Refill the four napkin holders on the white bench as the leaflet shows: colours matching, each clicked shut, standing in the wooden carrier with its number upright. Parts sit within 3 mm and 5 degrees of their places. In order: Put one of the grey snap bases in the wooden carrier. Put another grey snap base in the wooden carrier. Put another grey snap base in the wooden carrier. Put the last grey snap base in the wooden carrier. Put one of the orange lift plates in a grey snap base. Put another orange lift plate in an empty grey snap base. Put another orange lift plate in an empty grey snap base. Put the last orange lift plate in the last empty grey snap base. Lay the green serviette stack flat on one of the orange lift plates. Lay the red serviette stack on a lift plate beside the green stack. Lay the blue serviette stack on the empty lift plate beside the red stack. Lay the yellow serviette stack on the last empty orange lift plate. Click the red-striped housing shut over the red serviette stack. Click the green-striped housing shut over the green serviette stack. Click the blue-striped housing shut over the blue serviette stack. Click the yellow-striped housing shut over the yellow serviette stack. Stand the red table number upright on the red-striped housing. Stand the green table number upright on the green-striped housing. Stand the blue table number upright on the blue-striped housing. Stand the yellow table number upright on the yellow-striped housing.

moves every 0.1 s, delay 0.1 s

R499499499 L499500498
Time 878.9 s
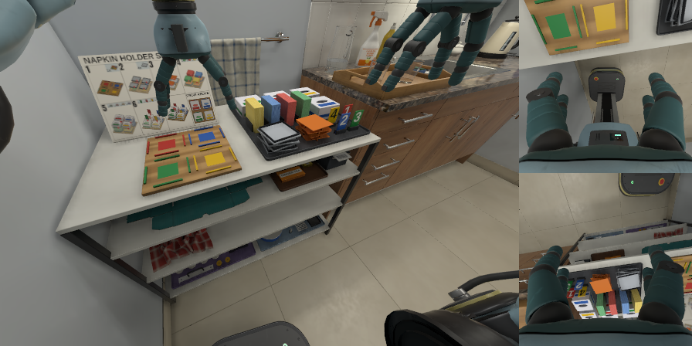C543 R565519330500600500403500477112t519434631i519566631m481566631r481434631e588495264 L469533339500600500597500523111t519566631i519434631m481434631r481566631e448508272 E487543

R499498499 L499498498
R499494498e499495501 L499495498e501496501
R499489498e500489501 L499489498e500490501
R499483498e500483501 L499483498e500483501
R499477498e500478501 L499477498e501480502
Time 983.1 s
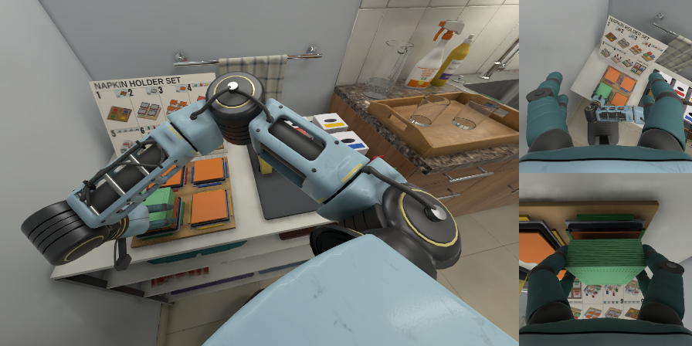C548 R427608305490585552402500480092t518446633i519554633m481553633r481447633e491538318 L429472300463577552578494563111t519566631i519434631m481434631r481566631e447488221 E459549

Rt500497500i500503500m500503500r500497500
R501500500t500496501i500504501m500504501r500496501
R501498500t500487497i500512497m500513497r500486497
Rt500486496i500514496m500515496r500485496
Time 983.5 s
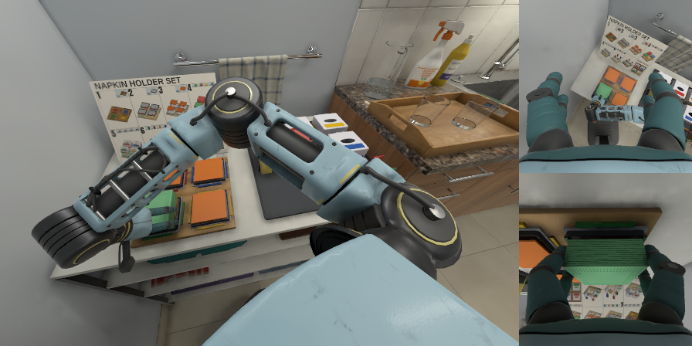C548 R427609305490585552402500480103t518441633i519560632m481558633r481442633e491539319 L429472300463577552578494563111t519566631i519434631m481434631r481566631e447488221 E459549

Rt500488495m500510496r500490496
Rt500496498i500504498
Rt500501500
hold
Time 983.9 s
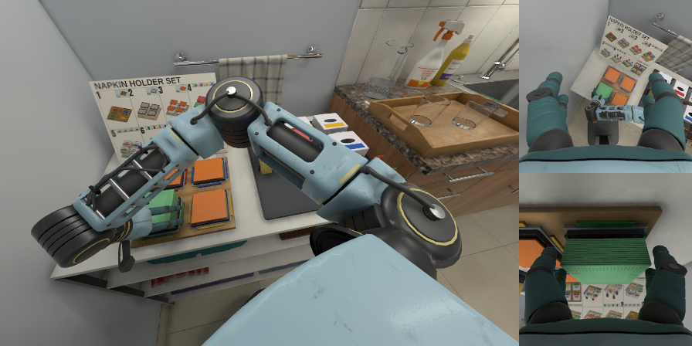C548 R427609305490585552402500480112t518429629i519570629m481570629r481431629e491539319 L429472300463577552578494563111t519566631i519434631m481434631r481566631e447488221 E459549

hold
R501486500499501500500
R503474501498502501500t500498499i500502499m500502499r500497499
R512463507493506505500e521481515
R522461514489510508500
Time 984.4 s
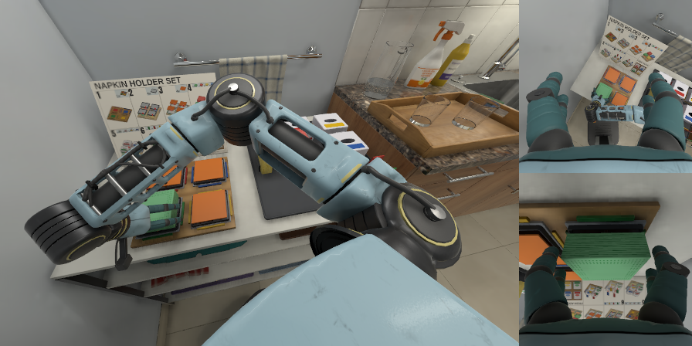C548 R427605305490585551402500481112t518430629i519570629m481570629r481430629e493537319 L429472300464577552578494563111t519566631i519434631m481434631r481566631e447488221 E459549

R533464521485513510500r500499499
R540469526484514510500
R544474529484514510500
R547477531484514510500
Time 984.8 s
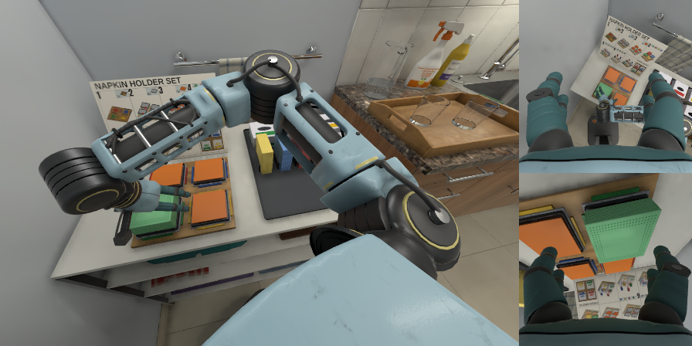C548 R438592312485592537401485497112t518428628i519572628m481572628r481428628e514532333 L429472300464577553578494563111t519566631i519434631m481434631r481566631e447487221 E459549

R548480531484514510500
R550482532484514510500e579510517
R551485532483514510500e580511508
R551486533483514510500
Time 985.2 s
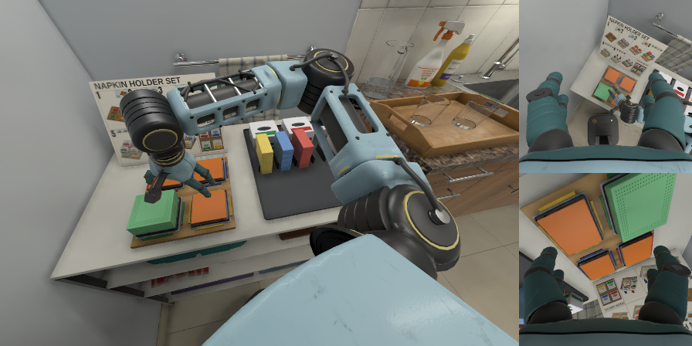C548 R452585321478595524404475514112t518428628i519572628m481572628r481428628e534534339 L429472300464577553578494563111t519566631i519434631m481434631r481566631e447487221 E459549

R552488533483514509500
R552489533483514509500
R552490533484515510500
R552491533484515510500
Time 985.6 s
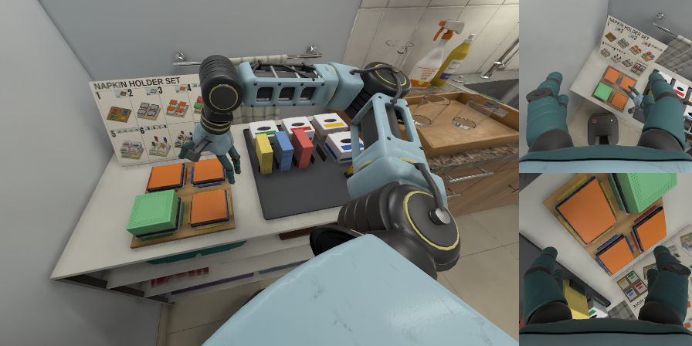C548 R472581334468594507413468538112t518428628i519572628m481572628r481428628e568542335 L429472300463577552578494563111t519566631i519434631m481434631r481566631e447487221 E459549

R553492533484514510500
R553493534484514510500
R552494533484514510500
R552495533484514510500
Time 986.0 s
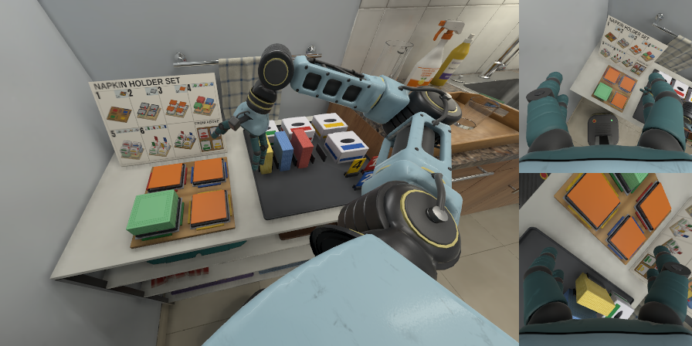C548 R490578346456590496426466558112t518428628i519572628m481572628r481428628e586548324 L429472300463577552578494563111t519566631i519434631m481434631r481566631e446487221 E459549

R552496533483514510500
R552497533484514510500
R551498532484514510500e517509479
R550500531484514510500e512509484 Le500501501
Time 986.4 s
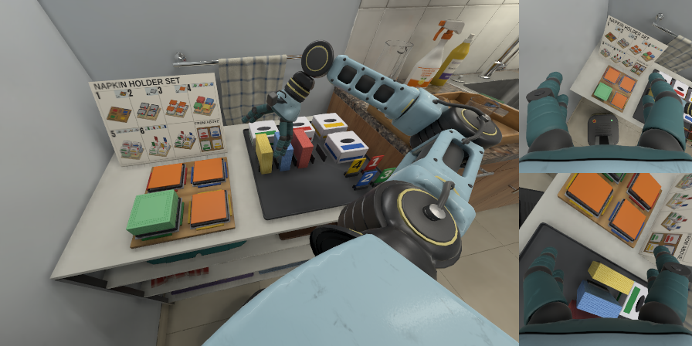C548 R505576356445582488439471574112t518428628i519572628m481572628r481428628e594551317 L429472300463577552578494563111t519566631i519434631m481434631r481566631e446487221 E459549

R549501531484514510500
R548503530484514510500
R547505528484514510500
R545508527485514510500
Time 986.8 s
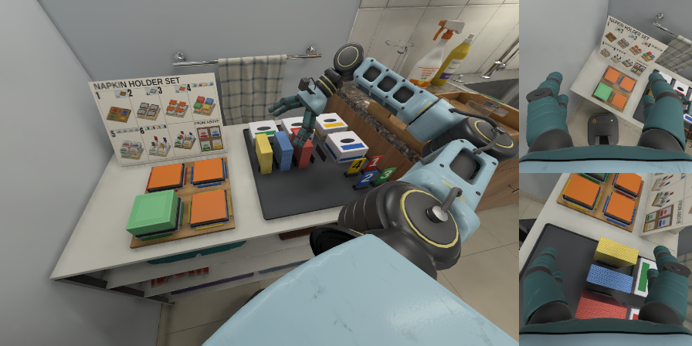C548 R523576367432571482456480588112t518428628i519572628m481572628r481428628e597554312 L429472300463577552578494563111t519566631i519434631m481434631r481566631e446488221 E459549

R542512525485514510500
R537516523485513509500
R527522516488511508500
R516525509491508505500
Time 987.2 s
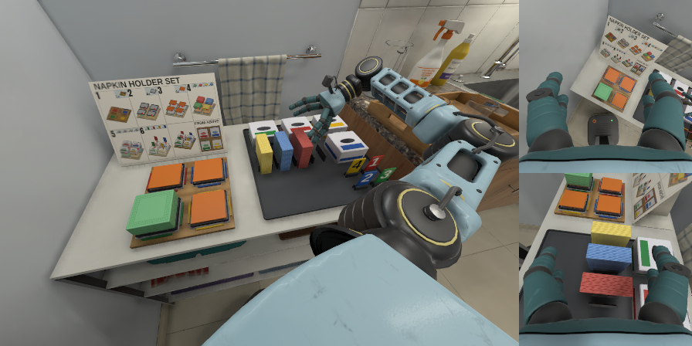C548 R539581377420557482475495597112t518428628i519572628m481572628r481428628e597554312 L429472300463577553578494563111t519566631i519434631m481434631r481566631e446487221 E459549

R507520503495505503500
R502513500
hold
hold
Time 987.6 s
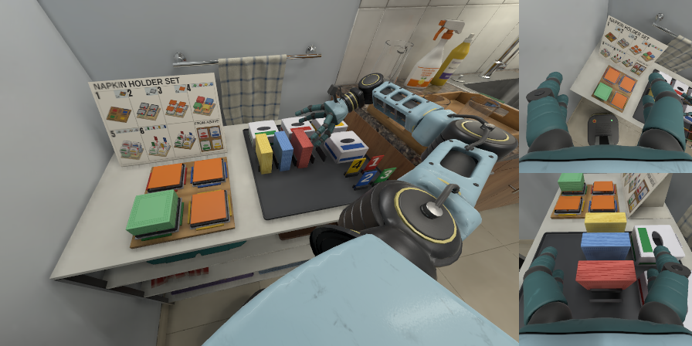C549 R541587379417552483481500598112t518428628i519572628m481572628r481428628e597554312 L429472300463577552578494563111t519566631i519434631m481434631r481566631e446487221 E459549

hold
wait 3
R498498498
hold
hold
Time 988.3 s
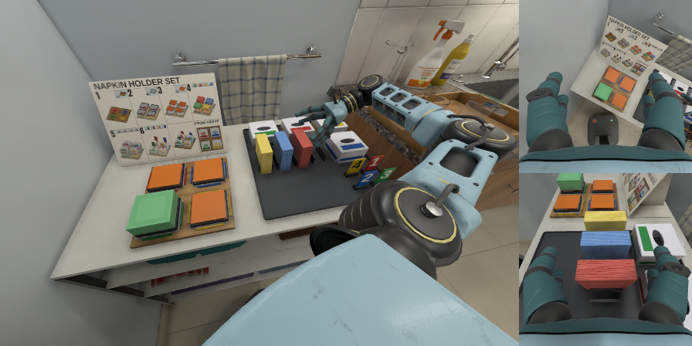C548 R541588379417553483481500598112t518428628i519572628m481572628r481428628e597554312 L429472300463577552578494563111t519566631i519434631m481434631r481566631e446488221 E459549

R500499498
hold
hold
R500508498
R500517499
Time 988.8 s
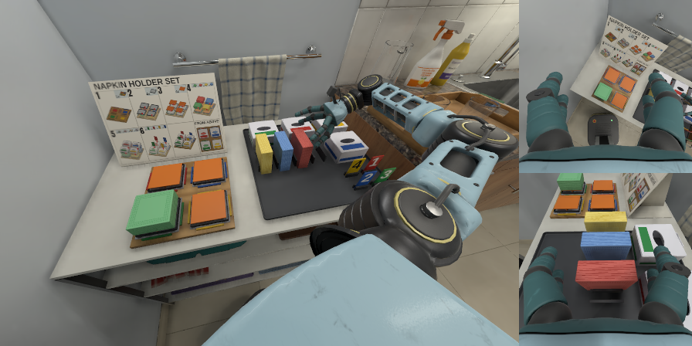C548 R541588379417553483481500598112t518428628i519572628m481572628r481428628e597554312 L429472300463577552578494563111t519566631i519434631m481434631r481566631e446488221 E459549

R500525499501499499500
R500527499
R501526498
R501522498
